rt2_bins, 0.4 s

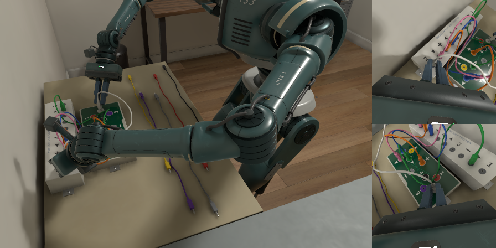R 520 -124 64, 36 62 -70, 86 -50 0, 10. L 633 142 84, 36 -62 -70, -87 -50 0, 10. Base. Camera 540 736 634, -27 -72 -64, -94 35 -1

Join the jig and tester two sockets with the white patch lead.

0 128 128 121 126 129 128 255 128 128 121 129 129 128 255 128 128 128
